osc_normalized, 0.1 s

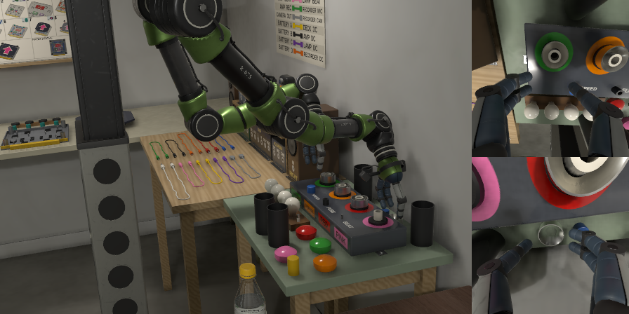R 654 -90 51, 12 0 -99, 4 100 0, 57, tips 0 -37 145, 12 37 146, -12 36 147. L 527 168 127, 0 0 -100, -3 -100 0, 57, tips 0 37 146, 12 -36 146, -12 -36 147. Base. Camera -149 -1471 713, 24 92 -30, 96 -27 -6

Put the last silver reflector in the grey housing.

[0.002, 0.002, 0.000, 0.000, 0.000, 0.000, 0.09, 0.000, 0.000, 0.000, 0.000, 0.000, 0.000, 0.000, 0.000, 0.000, -0.002, 0.000, 0.001, 0.000, 0.000, 0.000, 0.09, 0.000, 0.000, 0.000, 0.000, 0.000, 0.000, 0.000, 0.000, 0.000, 0.000, 0.000, 0.000]
